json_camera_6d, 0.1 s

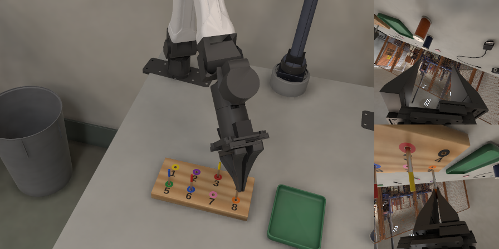R 101 118 761, 20 97 -13, 96 -17 22, 4. L 487 95 752, -56 82 -8, 82 54 -19, 75. Camera 1539, 3 -71 -71
{"right": {"position": [0.101, 0.118, 0.761], "rotation": [-0.193, 0.171, 0.966, 0.960, -0.168, 0.222], "gripper": 0.004}, "left": {"position": [0.487, 0.095, 0.752], "rotation": [0.110, 0.175, 0.978, 0.821, 0.539, -0.189], "gripper": 0.075}}

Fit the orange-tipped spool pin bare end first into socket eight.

{"right": {"position": [0.102, 0.119, 0.762], "rotation": [-0.190, 0.174, 0.966, 0.961, -0.169, 0.220], "gripper": 0.000}, "left": {"position": [0.487, 0.095, 0.752], "rotation": [0.110, 0.175, 0.978, 0.821, 0.539, -0.189], "gripper": 0.075}}
